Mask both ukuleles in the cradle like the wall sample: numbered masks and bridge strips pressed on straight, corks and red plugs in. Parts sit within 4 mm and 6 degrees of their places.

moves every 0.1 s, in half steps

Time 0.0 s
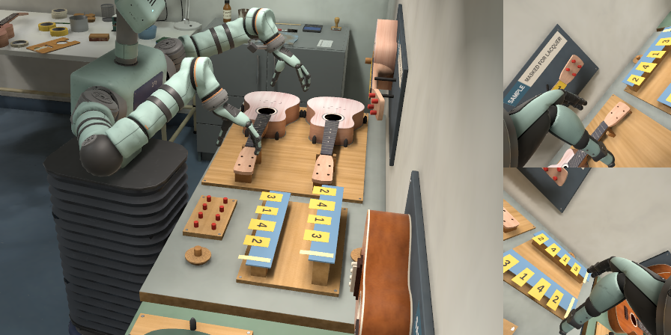C529 R500658565500600500595500469081t513490603i518589604m503590605e426646529 L535653654500600500405500531081t513510603i518411604m503410605e510631733

R498496502 L498498502
Lm500501500
Li498500500m500516499
Li496500500m500537488
Li496500500m501547468
Li497500500m502535463
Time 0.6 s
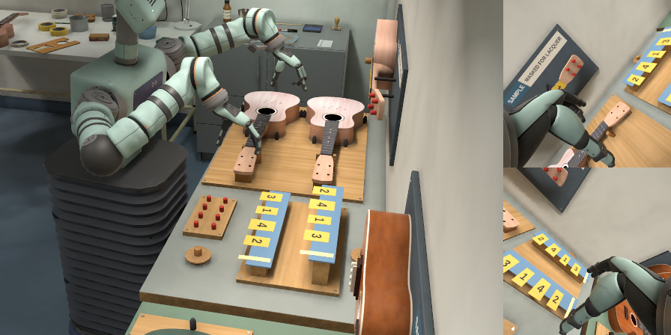C529 R500658566500600500595500469081t513490603i518589604m503590605e426646529 L535653654500600500405500531065t513510603i514411604m504455584e510631733

hold
hold
Lm500502494
Lm500500495
R492498497 Lt500494501i500505501m500500497
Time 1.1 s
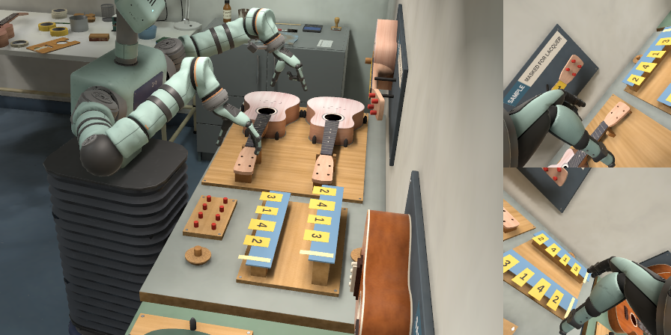C529 R500658565500600500595500469081t513490603i518589604m503590605e426646529 L535653654500600500405500531060t513510603i513411604m505464563e510631733

R483498487500504500500 Lt500489501i500511501
R465496469500508500500 Lt500488501i500513501
R446496450500510500500 Lt500488500i500513500
R429498436500512500500 Lt500488500i500513500
R420498426500516500500e378466500 Lt500488500i500512500
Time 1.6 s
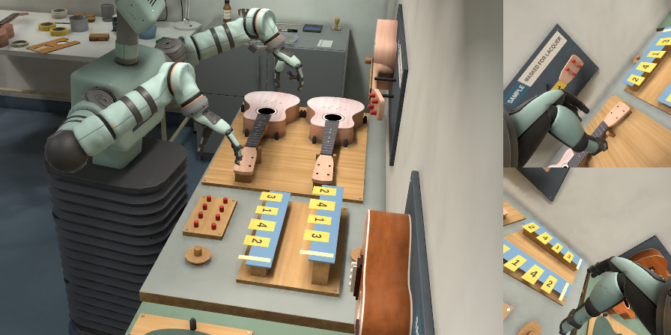C529 R489658555500600500593500462081t513490603i518589604m503590605e408642526 L535653654500600500405500531035t513494605i513430605m505464563e510631733

R424498430500516500500e364426525 Lt500488500i500512500
R435498441500512502500e365364567 L498496502t500490500i500507500
R442496449498510502500e393360591 Lt500492500i500505500
R439490445498512498500 Lt500500499i500503500
R437494441500514498500 Lt500490498i501514497m500500498
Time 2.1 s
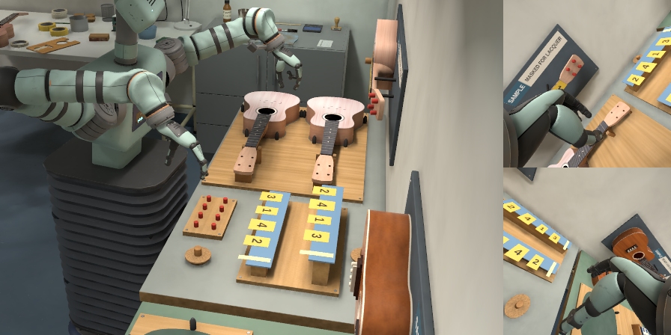C529 R471658538500600500587500451081t513490603i518589604m503590605e376614544 L535653654500600500405500531016t513481604i513441605m505464563e510631733

R448496450500512500500 Lt500498500i500502500m500499500
R465498467500508500500 Lt501489498i501509498m500500499
R481498484 Lt500502501i499494501m500500501
hold
Li499494501
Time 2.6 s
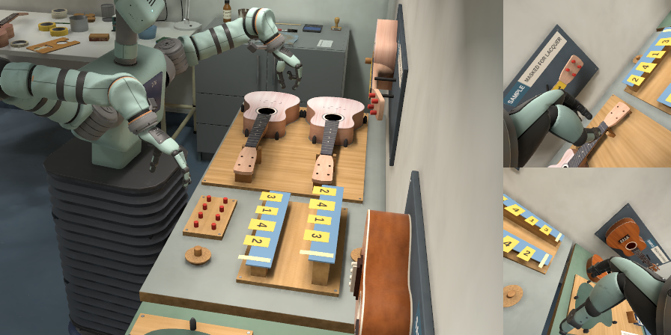C529 R463658529501600500584499446081t513490603i518589604m503590605e368611550 L535653654500600500405500531011t513477604i513444605m505463562e510631733

hold
hold
hold
L496496502
R496494504 L496494504
hold
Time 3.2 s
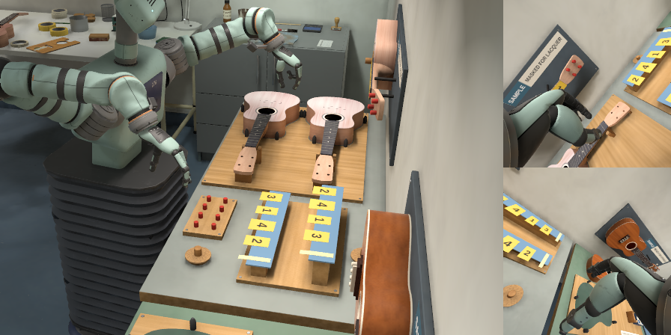C529 R462658530501600500584500446081t513490603i518589604m503590605e368611550 L535653654500600500405500531012t513478605i513443605m505463563e510631733

hold
hold
hold
B499495502
B496484506
R496498496500500500500 B493470510
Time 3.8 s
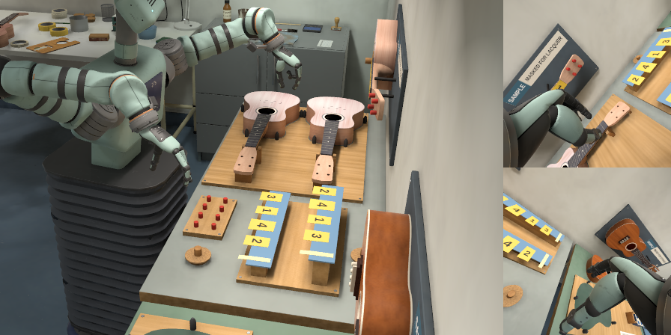C529 R463657529500600499585500447081t513490603i518589604m503590605e368611548 L534653654499600500405500530012t513478605i513443605m505463563e507631732

L489494489 B491458514
B489448518
B487443520
B487442520
B488446519
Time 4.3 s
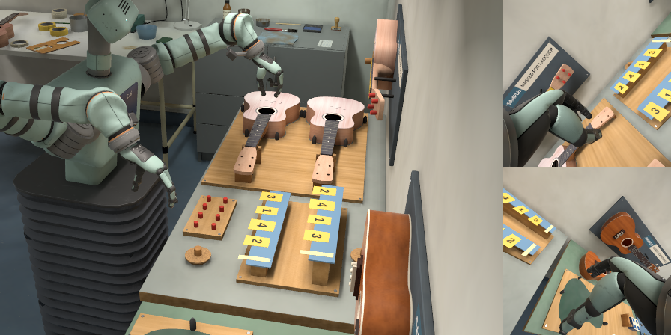C529 R456658506501600500588500452081t513490603i518589604m503590605e362611520 L519653636500600500403500524012t513478605i513443605m505463563e489631714

B490454516
B493465512
B495478508
B498491503
hold
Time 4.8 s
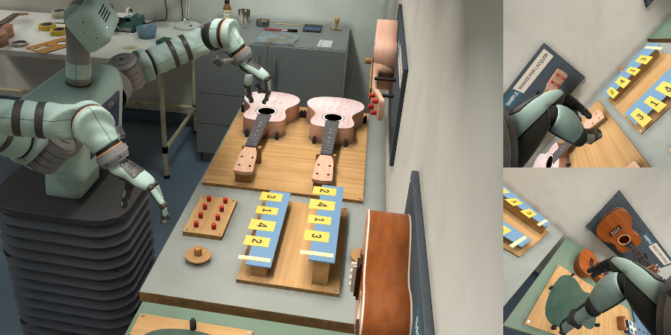C529 R454658493500600500590500456081t513490603i518589604m503590605e359611504 L512653625500600501402500520012t513478605i513443605m505463563e478631703

hold
hold
hold
hold
hold
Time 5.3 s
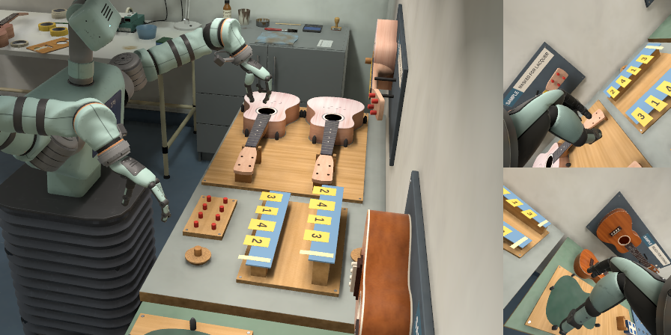C529 R455658495500600500590500456081t513490603i518589604m503590605e359611504 L512653626500600500402500520012t513478605i513443605m505463563e478631702

hold
hold
hold
L500496500500500498500
L501494490498502494500
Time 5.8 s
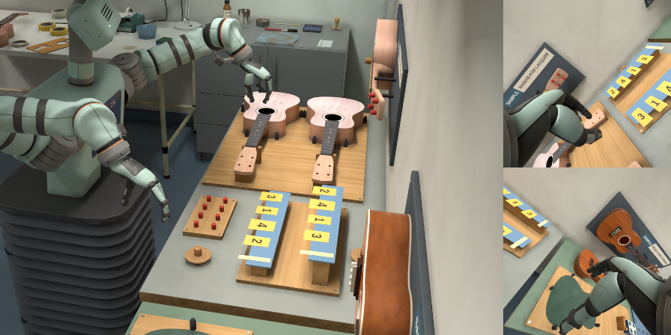C529 R455658495500600500590500456081t513490603i518589604m503590605e359611504 L512653627500600500402500520012t513478605i513443605m505463563e478631702

L505492482495506490500e502500496
L510490471493510485500e500492496
L515486463490514479500e503496490
L516478453488520473500e503496490
L515476443487526467500e503494488
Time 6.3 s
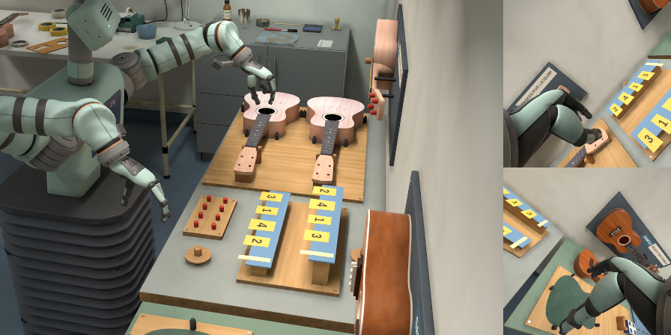C529 R455658495500600500590500456081t513490603i518589604m503590605e359611504 L516650617516598492406518530012t513478605i513443605m505463563e479629700

L512466431489532459500e503488482
L506458421490540453500e503488482
L497452412490548447500e505494482
L482446407491556439500e503490482
L462444405495562434500e502488478
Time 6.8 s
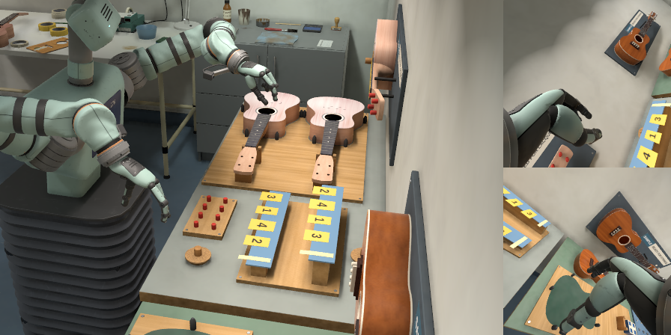C529 R455658494500600500590500456081t513490603i518589604m503590605e359611504 L518638593551581470443558558013t513478605i513443605m505463563e479625694

L442446404496568432500e502488476
L420452408498574430500e500486478
L403468420504578431500e500488480
L390488435511580435500e500488476
L383512449519580440500e500488476
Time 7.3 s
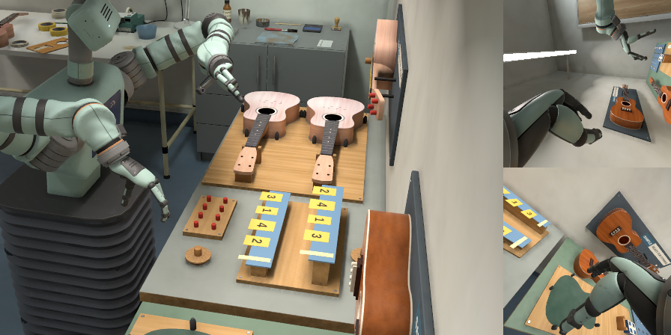C529 R455658494500600500590500456081t513490603i518589604m503590605e359611504 L499628570559549435522567571013t513478605i513443605m505463563e479620688

L387542467529578443500
L397566486540574445500e502492470
L416584505548568446500e501492468
L442600521558558445500e501492466
L469602535562548447500e499490464
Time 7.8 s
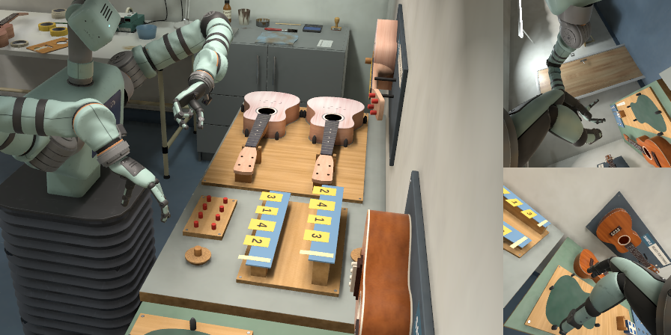C529 R455658494500600500590500456081t513490603i518589604m503590605e359611504 L472644564533550420588515545013t513478605i513443605m505463563e479618680

L496596546564536447500e497490464
L520584553564526447500e497492464
L539568555562516449500e497492464
L551548554558506451500e495490464
L556530552552498454500e493488468
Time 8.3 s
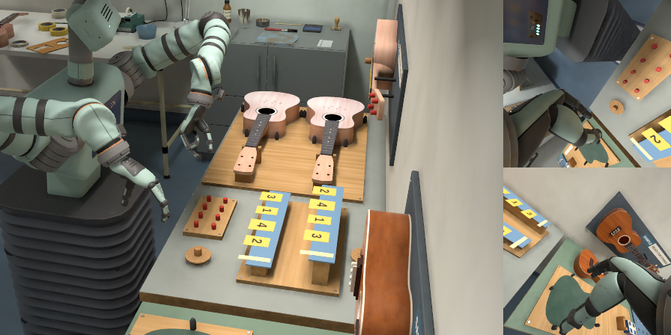C529 R455658494500600500590500456081t513490603i518589604m503590605e359611504 L479670579548572450585448508013t513478605i513443605m505463563e478615672

L556516548545494456500e494490470
L552502542537492461500e494492474
L543496535531490465500e496496476
L536490529524488470500e496496480
L528488522516490477500e497496484
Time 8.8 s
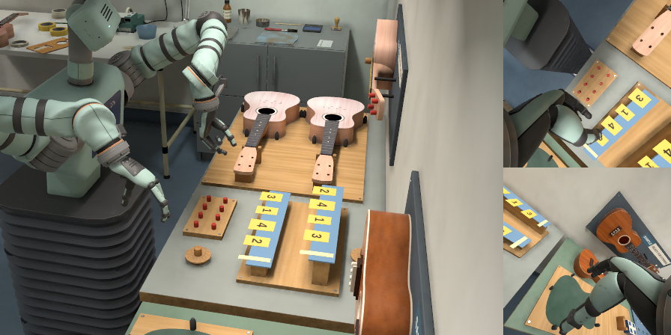C529 R455658494500600500590500456081t513490603i518589604m503590605e359611504 L493671590575563478563422491013t513478605i513443605m505463563e477614666

L517490517513492483500e497498488
L509492511507496489500e497498492
Le500500496
hold
hold
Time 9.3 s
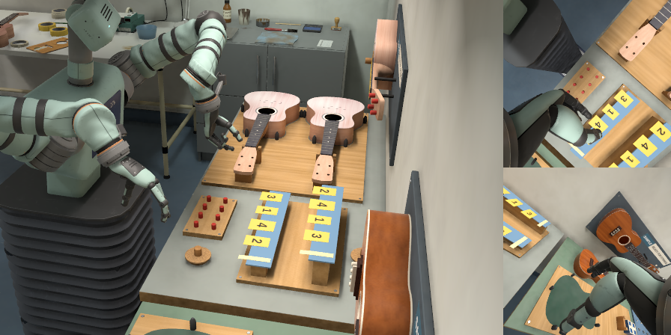C529 R455658494500600500590500456081t513490603i518589604m503590605e359611504 L496670592580557484556418489013t513478605i513443605m505463563e476613665

hold
L500510502
L504526502
L508552501
L512576499
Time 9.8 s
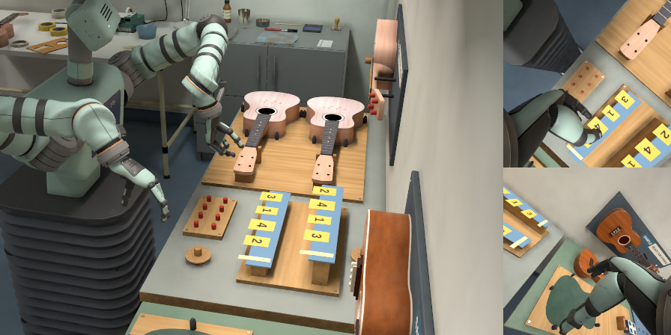C529 R455658495500600500590500456081t513490603i518589604m503590605e359611504 L498677592580557484556418489013t513478605i513443605m505463563e478617664

L516592499500498500500
L516600499
L516602501
L516598501
L518588499
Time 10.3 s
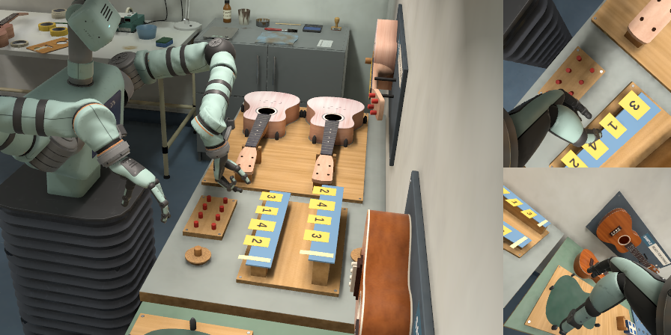C529 R455658494500600500590500456081t513490603i518589604m503590605e359611504 L503704591580558485556418489013t513478605i513443605m505463563e484633660

L518576499
L512554501
L506534502
L502514502
L500502502
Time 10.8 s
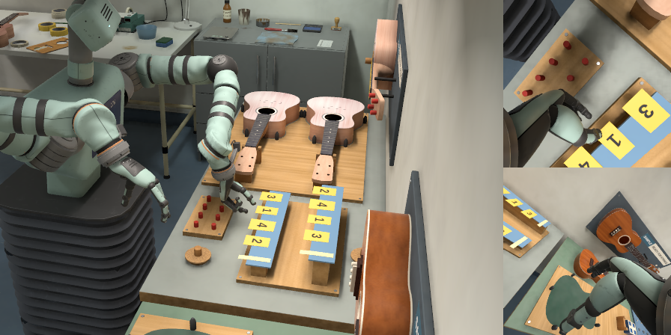C529 R455658494500600500590500456081t513490603i518589604m503590605e359611504 L506718590580557485556418489013t513478605i513443605m505463563e485643657

hold
hold
L504498504t500496500i500502500
L512500503t500494500i500504500
L522502500t500494500
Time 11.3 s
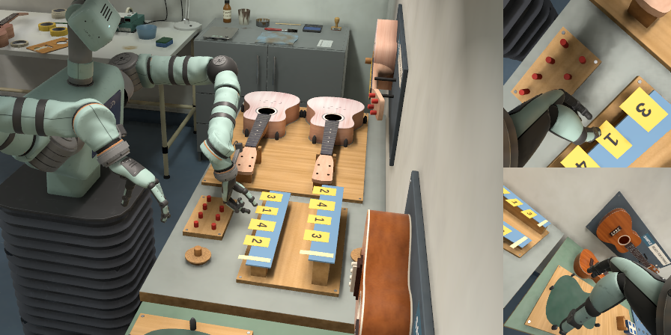C529 R455658494500600500590500456081t513490603i518589604m503590605e359611504 L508719591580557485556418489009t513476605i513445605m505463563e485644658

L528502498t500495500i500504500
L524498498t500495500i500504500
L514496501t499495500i500504500
L506496502t500495500i501504500
Lt500495500i501505500
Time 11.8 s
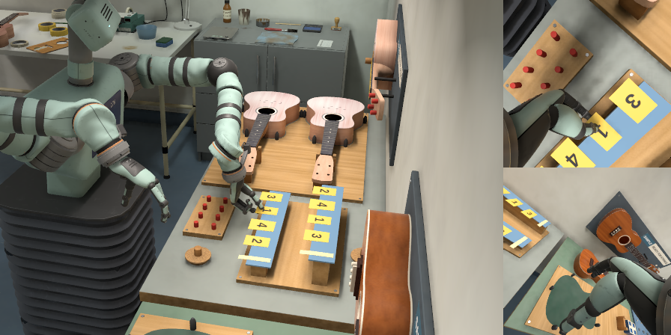C529 R455658494500600500590500456081t513490603i518589604m503590605e359611504 L513719590580558485556418489000t513468605i514451605m505463563e485645657

Lt500495500i500505500
L498498502t500497500i500505500
Lt500500499i501505499
L500496502t501494498i501504498m500500499
L502486502t500493498m500500498
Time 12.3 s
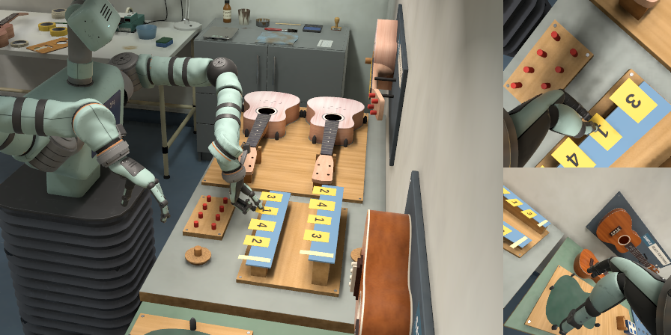C529 R455658494500600500590500456081t513490603i518589604m503590605e359611504 L513719590580557485556418489000t513466605i514455605m505463562e485645657

L504472504t500492498m500500497
L503450510500504500500t500494499
L502432520500508500500t500496499m500500498
L501418534500516500500
L500412550500522502500
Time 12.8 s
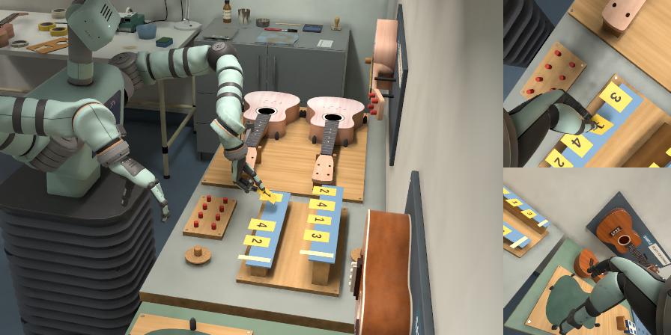C529 R455658495500600500590500456081t513490603i518589604m503590605e359611504 L514703595579558477555418484000t513464605i514454605m505463559e485636664

L499428564502530504500
L498452574506534503500
L494474577508536503500
L492486577508536505500
L492494579509536507500
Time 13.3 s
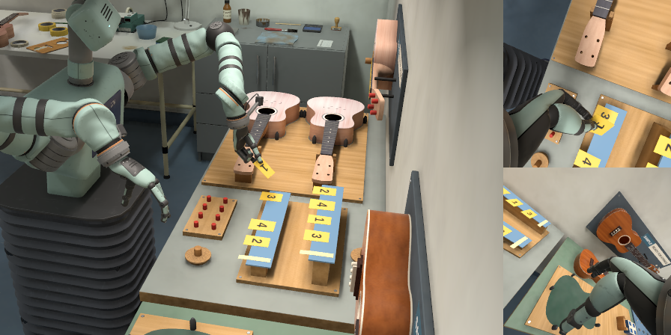C529 R455658495500600500590500456081t513490603i518589604m503590605e359611504 L513694612567562459550421464000t513464605i514454605m505463559e482627687

L494496579508536505500
L494496579508534505500
L492496579508534505500
L492498577508536505500
L494498575509536507500
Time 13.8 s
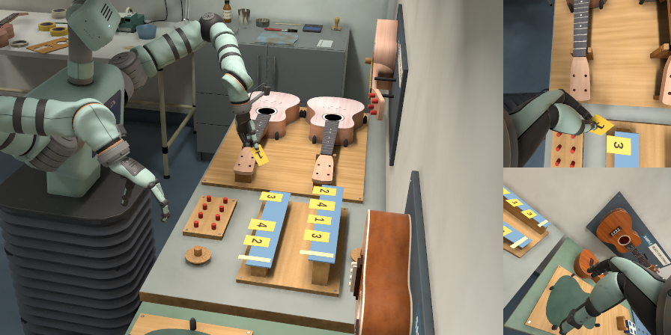C529 R455658495500600500590500456081t513490603i518589604m503590605e359611504 L511693634545569443537428442000t513464605i514454605m505463559e474626707

L494496575509536507500
L492496575508536505500e464492547
L492496575508536505500
L494496575508536505500
L494496575508536505500
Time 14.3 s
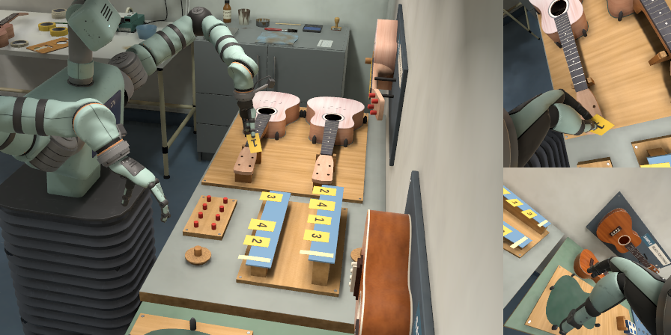C529 R455658495500600500590500456081t513490603i518589604m503590605e359611504 L509693655520575437518434427000t513464605i514454605m505463559e464625721

L494496575508536505500
L494496573508536505500t501497499m500500499
L496498573508536505500
L500506570508536503500
L503512564508534501500
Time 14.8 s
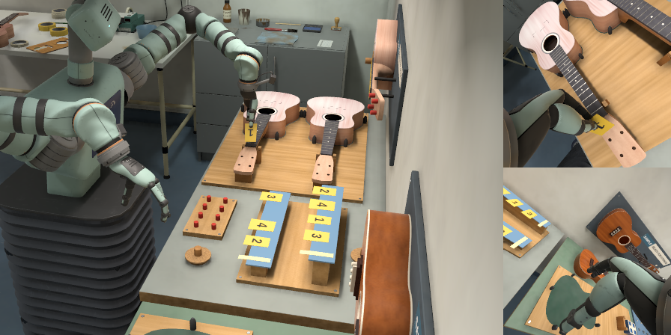C529 R455658495500600500590500456081t513490603i518589604m503590605e359611504 L507695674496580440495440420000t513464605i514454605m505463558e455626730

L506514548508526499500
L505510532506518500500
L501504516502510500500
hold
L498498500
